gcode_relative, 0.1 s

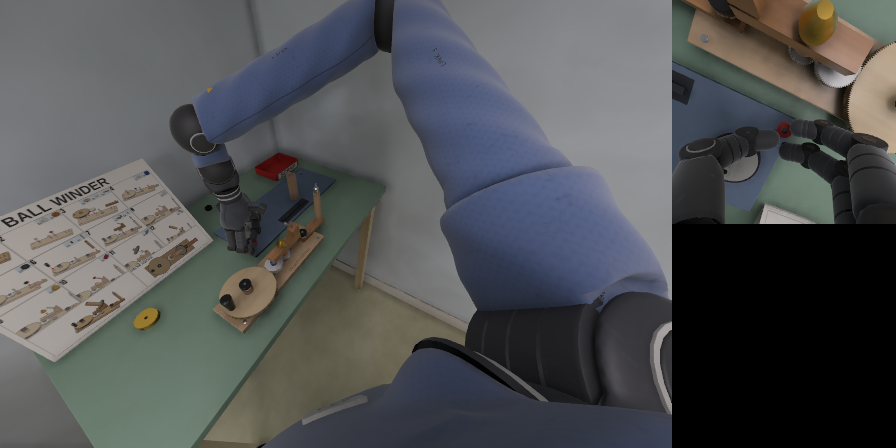R 648 -13 47, -4 -4 -100, -82 57 1, 4, tips 0 -17 158, 15 16 161, -15 5 159. Base. Camera 130 -41 577, 63 -32 -70, -45 -89 0

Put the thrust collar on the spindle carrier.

G91 G1 X-8.2 Y-8.9 Z13.5 A-2.5 B1.2 C6.3 S0.0
